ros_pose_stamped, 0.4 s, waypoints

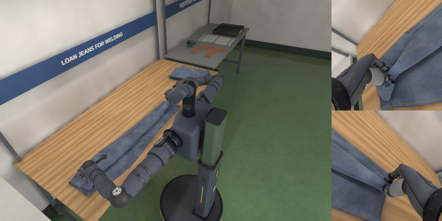R 464 -433 64, 0 0 -100, 100 0 0, 1, tips 17 36 125, 22 52 126, 6 52 126, -12 48 122, -28 49 109. L 489 458 57, 0 0 -100, -98 20 0, 0, tips 16 -39 125, 21 -54 127, 6 -53 126, -13 -47 122, -28 -49 109. Base. Camera -362 823 1184, 44 -64 -63, -84 -54 -4
right_pose: {position: {x: 0.4638, y: -0.4330, z: 0.0642}, orientation: {x: 0.706, y: 0.708, z: 0.000, w: 0.001}}
right_gripper: {position: 0.0012}
right_thumb: {thumb_x: 0.0172, thumb_y: 0.0357, thumb_z: 0.1251}
right_index: {index_x: 0.0222, index_y: 0.0518, index_z: 0.1261}
right_middle: {middle_x: 0.0055, middle_y: 0.0520, middle_z: 0.1261}
right_ring: {ring_x: -0.0124, ring_y: 0.0475, ring_z: 0.1222}
right_little: {little_x: -0.0276, little_y: 0.0490, little_z: 0.1092}
left_pose: {position: {x: 0.4888, y: 0.4579, z: 0.0572}, orientation: {x: -0.634, y: 0.774, z: 0.000, w: 0.001}}
left_gripper: {position: 0.0001}
left_thumb: {thumb_x: 0.0162, thumb_y: -0.0387, thumb_z: 0.1247}
left_index: {index_x: 0.0214, index_y: -0.0542, index_z: 0.1266}
left_middle: {middle_x: 0.0056, middle_y: -0.0535, middle_z: 0.1260}
left_ring: {ring_x: -0.0127, ring_y: -0.0473, ring_z: 0.1216}
left_little: {little_x: -0.0277, little_y: -0.0489, little_z: 0.1094}
base: {forward: 0.0000, left: 0.0000, turn_left: 0.000}

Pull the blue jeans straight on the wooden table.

right_pose: {position: {x: 0.4545, y: -0.4324, z: 0.0406}, orientation: {x: 0.706, y: 0.708, z: 0.000, w: 0.001}}
right_gripper: {position: 0.0000}
right_thumb: {thumb_x: 0.0203, thumb_y: 0.0745, thumb_z: 0.1045}
right_index: {index_x: 0.0182, index_y: 0.0285, index_z: 0.1146}
right_middle: {middle_x: 0.0051, middle_y: 0.0399, middle_z: 0.1196}
right_ring: {ring_x: -0.0123, ring_y: 0.0479, ring_z: 0.1220}
right_little: {little_x: -0.0279, little_y: 0.0496, little_z: 0.1092}
left_pose: {position: {x: 0.4868, y: 0.4577, z: 0.0405}, orientation: {x: -0.630, y: 0.777, z: 0.000, w: 0.001}}
left_gripper: {position: 0.0000}
left_thumb: {thumb_x: 0.0205, thumb_y: -0.0761, thumb_z: 0.1045}
left_index: {index_x: 0.0189, index_y: -0.0303, index_z: 0.1152}
left_middle: {middle_x: 0.0052, middle_y: -0.0421, middle_z: 0.1200}
left_ring: {ring_x: -0.0124, ring_y: -0.0477, ring_z: 0.1218}
left_little: {little_x: -0.0277, little_y: -0.0484, little_z: 0.1094}
base: {forward: -0.0003, left: 0.0000, turn_left: 0.000}
